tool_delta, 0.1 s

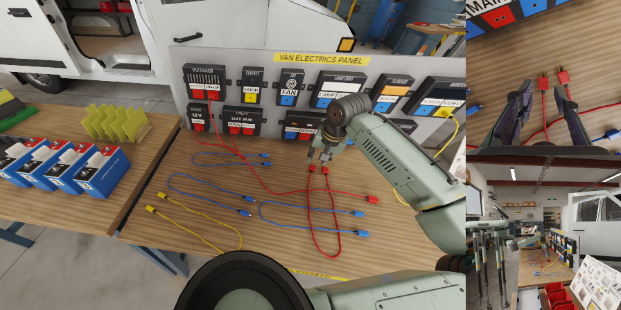R 311 459 424, 13 97 23, 87 0 -49, 37. Base. Head 8 46. Camera 534, 0 72 70, 100 0 0

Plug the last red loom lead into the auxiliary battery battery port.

R496500514 B500500500
